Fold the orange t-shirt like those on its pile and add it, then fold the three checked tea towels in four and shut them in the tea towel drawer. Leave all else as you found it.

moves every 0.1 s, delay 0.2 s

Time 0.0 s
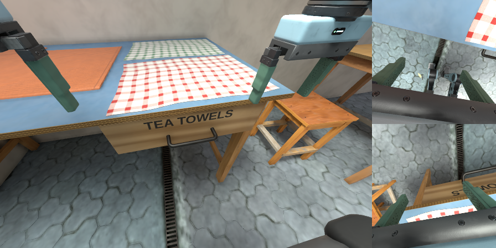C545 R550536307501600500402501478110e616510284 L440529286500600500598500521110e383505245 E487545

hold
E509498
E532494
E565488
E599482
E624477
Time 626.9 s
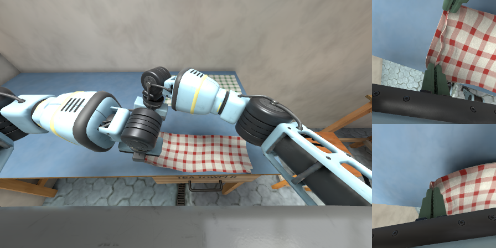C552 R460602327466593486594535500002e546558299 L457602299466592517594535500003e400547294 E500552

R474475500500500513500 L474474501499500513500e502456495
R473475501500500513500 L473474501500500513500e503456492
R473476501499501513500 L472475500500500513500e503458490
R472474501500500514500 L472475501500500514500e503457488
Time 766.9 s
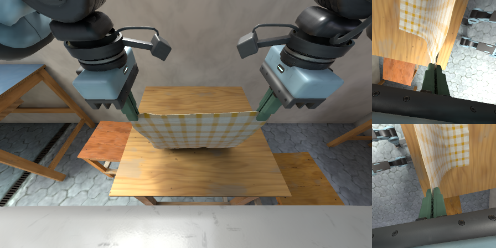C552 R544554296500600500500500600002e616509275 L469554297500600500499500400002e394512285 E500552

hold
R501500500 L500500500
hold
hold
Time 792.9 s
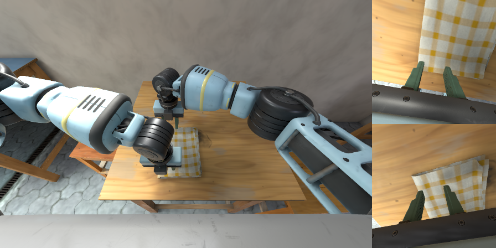C552 R483611334499600492600501499039e550550298 L480611289499600506600501499040e410533296 E500552

R497502500
hold
hold
R500505501500500499500 L500504500500500499500
R499510501500499498503 L500510500500500498503
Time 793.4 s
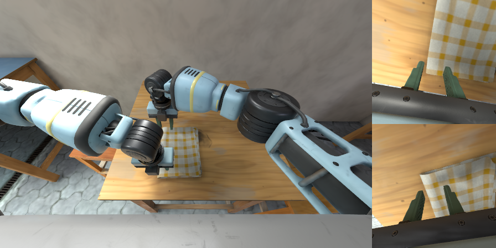C552 R479612334499600493600501499039e543551297 L476612289500600507600500499040e404534293 E500552

R497515501501499497500 L500516500500499497500
R496518501501499496500 L500518500500499496500
R497516501500499496500 L500515500500499497500
R498511500500499497500 L500511500500499498500
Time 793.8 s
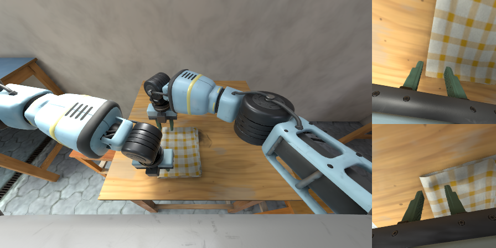C552 R478615335502600493600498500042e540552296 L476616289502600507600498500043e402537293 E500552

R499505500
L500502500500500499500
L500500500
hold
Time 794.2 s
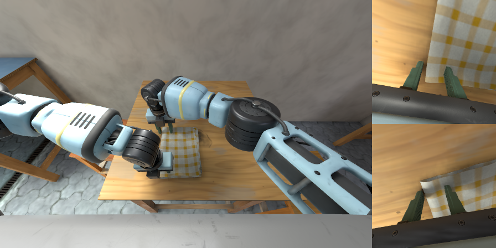C552 R477620335506600493600494501042e535554294 L476620289506600507600494501043e401541293 E500552

hold
R500501501 L500501500
R500502501
R500503500 L500501500
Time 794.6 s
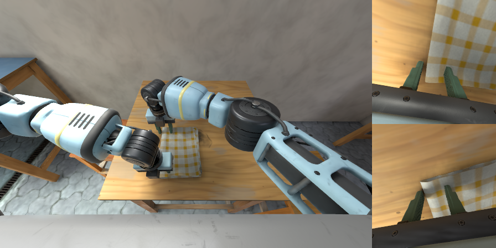C552 R477620335506600493600494501042e535554294 L476620289506600507600494501043e401541292 E500552

R500503500 L500501500
R500504500 L500502500
hold
R500503500
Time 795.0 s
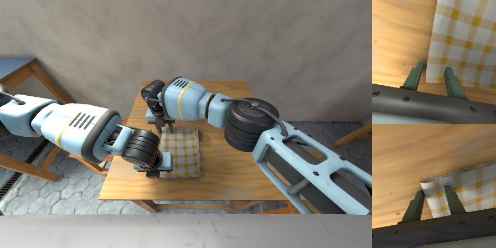C552 R477621335506600493600494501042e535555294 L476621289506600507600494501043e401541292 E500552

R500503500500500500495 L500501501500500500494
R501503500 L501502501
R502502500500500500490 L502501500500500500495
R503503500 L503501500
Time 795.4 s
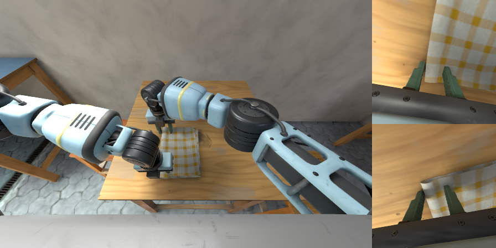C552 R477621335507600494600493501038e535555294 L476621289506600507600493501037e401542292 E500552

R503503500499500499495 L503501501500500499494
R504503500 L503501501
R504503500500500499494 L502502500500500498495
R504502500500500499500 L503502500
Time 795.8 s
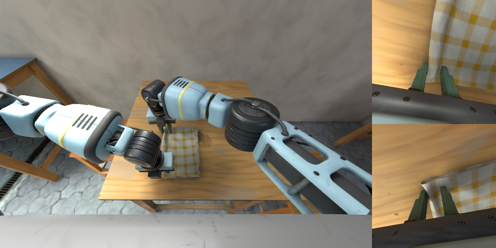C552 R478621335508599493600492501027e535555294 L478621289507599507600493501026e401542293 E500552

R504503501500500498494 L503502500499500498495
R505503501500501498500 L504502500499500498500
R504503501500500497495 L503502500500500498494
R505502501500500497500 L503501499500500497500
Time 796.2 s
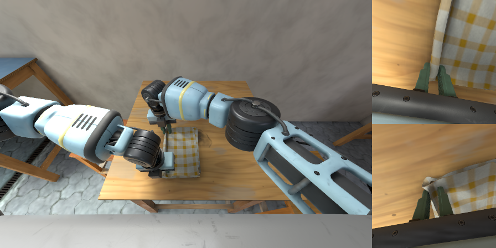C551 R479621335510599494600490501016e535554295 L479621289510599507599490501017e401543293 E500552

R504503501500500497494 L503502499500500496493
R505503501500500497494 L504502500500500497493
R505503501 L505502500500500498494
L504502500499500499494
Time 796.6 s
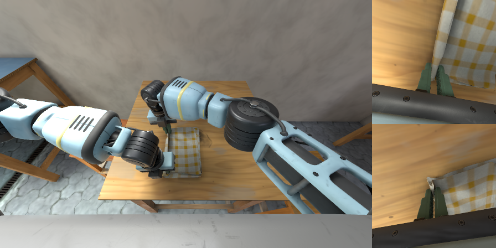C551 R481621335514599493599486501006e535554294 L480621289514599507599486501012e400544292 E500552

R503502502500501499500 L502502499499500500495
hold
hold
L501501499
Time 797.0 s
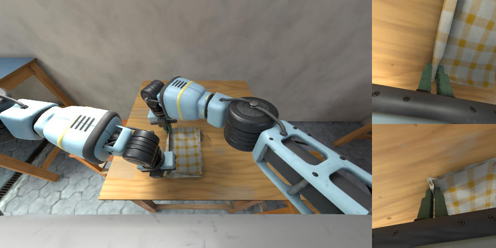C552 R482621335515599493599485501005e534554294 L481621289515599507599485501011e400544292 E500552

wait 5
R502500501500500502500 L500499499500501501500
R502497501500500504500 L500496499500501504500
R502493502500500506500 L501491499500500506500
R501488502500500507500 L501487499500500507500
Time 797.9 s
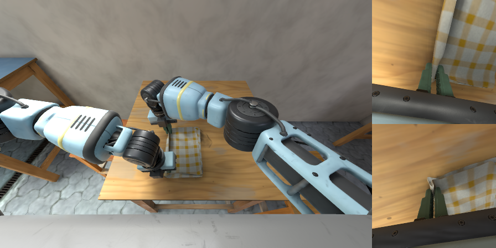C552 R482621335514599493599486501005e535554294 L481621289514599507599485501010e400544292 E500552

R501485501500500506500 L502484499500500505500
R502484501500500504500 L503483499500500504500
R503482501500500503500 L503482499500500504500e510485503
R504481501500500503500 L503481500500500503500e510484502
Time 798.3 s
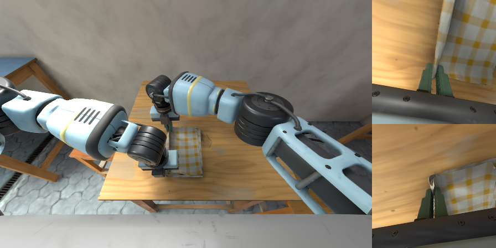C552 R482616335506600493600494501005e542552297 L481616289506600507600494501010e405539294 E500552

R503484500500500503500 L503485500500500502500e507485502
R503490499 L502490499499500502500e505493502
R501493500500500501500 L501493500e503497500
R500497501
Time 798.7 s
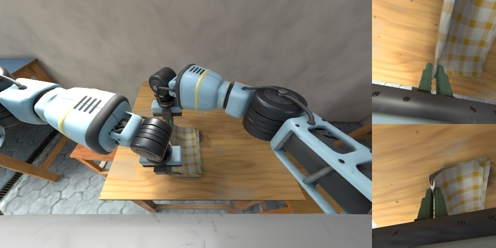C551 R484610336501600493600499501005e547549298 L483609289502600507600498500010e409534296 E500552

hold
hold
hold
hold
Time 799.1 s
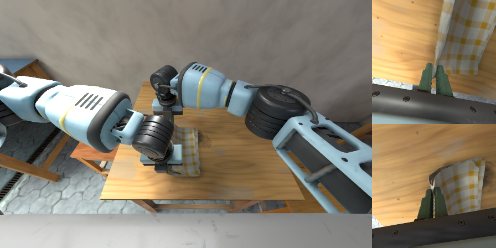C551 R484609336500600493600500501005e548550299 L483609289500600507600500501010e409534296 E500552

R502492500 L505492500
R504484501 L510484500
R507475501 L514476500
R510471500 L516471500
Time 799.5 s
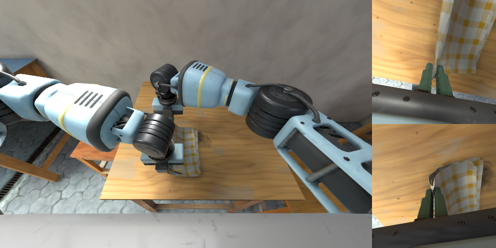C552 R485607336500600493600500501005e549549299 L484607289501600507600499501010e410534296 E500552

R512469500 L515469500500500501500
R513469500500501500500 L511470500
R514468500500504500500 L507470500500503500500e505479497
R516468500500507500500 L503469500500507500500e500481496
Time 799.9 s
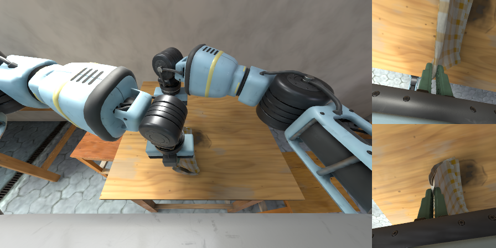C552 R489595336500600493600500501005e553543300 L490594290500600507600500500010e415527297 E500552

R519469500500509500500 L502468501500510500500e498485496
R520469500500511500500 L501469502500511500500e497484495
R520477499499512500500 L501476501500511500500e498488496
R518480499499512500500 L500481501500512500500
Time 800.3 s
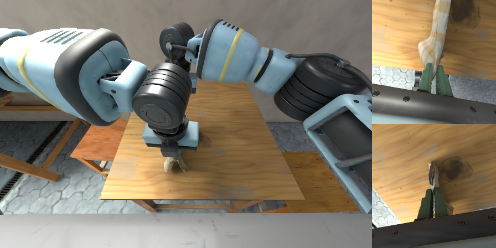C552 R496581336499600494599500490005e561536300 L492581290501600507599500489010e416520296 E500552

R516486498499513500500 L499486502500513500500
R515490497500514500500 L496490502500514500500
R515491495500514500500 L494491503500514500500
R514492494500514500500 L493492503500514501500
